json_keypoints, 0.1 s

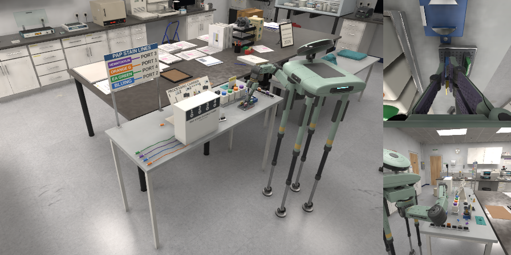R 354 364 954, -9 24 -97, -87 -49 -4, 5. Base. Camera -1585 1237 2023, 82 -16 -55, -20 -98 -1
{"arm": {"points": [363.8, 334.9, 1069.7, 364.7, 369.9, 954.2, 342.5, 357.4, 953.1]}, "base": [0.0, 0.0, 0.000]}

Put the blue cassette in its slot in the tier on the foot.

{"arm": {"points": [363.9, 334.5, 1064.8, 362.4, 368.2, 949.1, 345.0, 358.3, 948.2]}, "base": [-0.3, 0.0, 0.000]}
